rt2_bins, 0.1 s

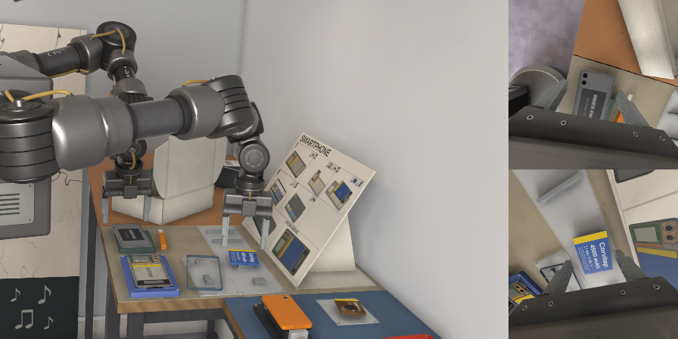R 614 -27 850, 0 0 -100, 89 -45 0, 78. L 423 232 845, 8 23 -97, 98 -19 3, 89. Camera -146 -1227 1366, 52 82 -23, 85 -52 9

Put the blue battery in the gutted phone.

0 128 128 124 127 128 128 74 128 128 128 128 128 128 48
